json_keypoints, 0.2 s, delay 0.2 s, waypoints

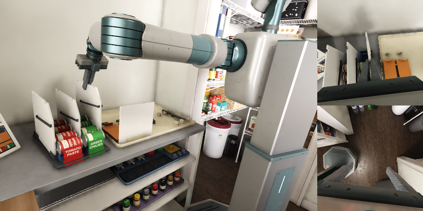R 278 -497 143, 0 0 -100, 0 -100 0, 128. L 397 724 268, 43 18 -88, 40 -92 0, 6. Base. Camera -527 752 467, 87 -40 -29, -39 -92 10
{"right": {"points": [278.4, -496.6, 263.0, 278.2, -422.6, 143.0, 278.2, -570.6, 143.0]}, "left": {"points": [344.6, 701.8, 374.2, 401.7, 712.1, 268.4, 391.5, 735.8, 268.3]}, "base": [0.0, 0.0, 0.000]}

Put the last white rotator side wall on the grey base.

{"right": {"points": [278.1, -497.9, 262.4, 277.9, -423.8, 142.5, 277.9, -571.8, 142.3]}, "left": {"points": [344.5, 699.6, 362.4, 399.8, 712.9, 256.3, 391.9, 731.3, 256.4]}, "base": [0.0, -0.1, 0.000]}
